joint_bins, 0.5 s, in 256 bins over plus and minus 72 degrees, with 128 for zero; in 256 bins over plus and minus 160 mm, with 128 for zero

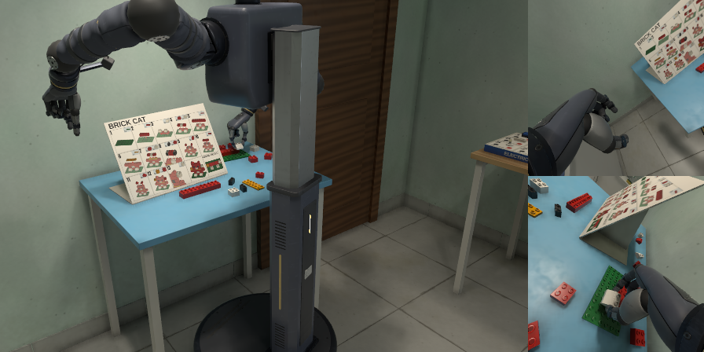R joints 0 48 -9 77 88 -66 -83, 415 -406 60, 0 0 -100, 42 91 0, 15, tips 15 26 124, 15 67 126, 6 45 63, -10 42 56, -22 42 51. L joints 62 129 -77 131 114 -37 -28, 291 449 373, 0 0 -100, -94 34 0, 31, tips 15 -15 124, 15 -78 125, 6 -43 74, -10 -40 66, -21 -40 59. Torso joints 830. Base. Camera -778 1125 722, 52 -76 -39, -82 -57 -1

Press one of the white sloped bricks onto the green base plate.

131 124 126 121 127 129 123 1 129 139 125 130 119 124 128 128 128 128 128 128 128 128 128 128 128 128 128 128 128 128 82 128 128 128 128 128 128 128 128 128 128 128 128 128 128 128 128 128 128 128
